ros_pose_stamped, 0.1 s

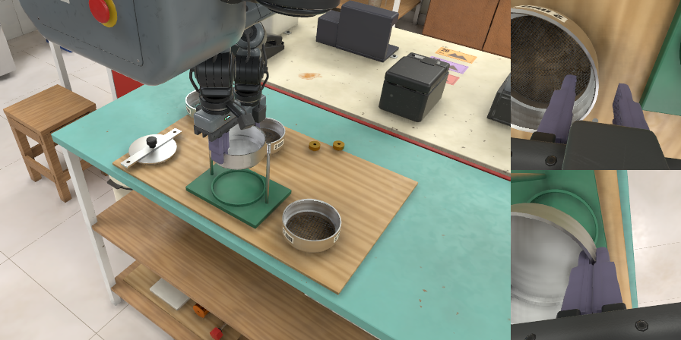R 168 3 165, -1 -1 -100, -100 -1 1, 4. L 366 80 57, 0 0 -100, -100 -1 0, 40. Base. Camera -421 -533 791, 61 46 -64, 61 -80 1
right_pose: {position: {x: 0.1679, y: 0.0030, z: 0.1651}, orientation: {x: 0.710, y: -0.704, z: 0.000, w: 0.004}}
right_gripper: {position: 0.0042}
left_pose: {position: {x: 0.3665, y: 0.0801, z: 0.0572}, orientation: {x: 0.710, y: -0.704, z: 0.002, w: 0.000}}
left_gripper: {position: 0.0403}
base: {forward: 0.0000, left: 0.0000, turn_left: 0.000}

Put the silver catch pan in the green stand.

right_pose: {position: {x: 0.1687, y: 0.0025, z: 0.1171}, orientation: {x: 0.710, y: -0.704, z: 0.002, w: 0.001}}
right_gripper: {position: 0.0004}
left_pose: {position: {x: 0.3660, y: 0.0792, z: 0.0432}, orientation: {x: 0.710, y: -0.704, z: 0.003, w: 0.000}}
left_gripper: {position: 0.0398}
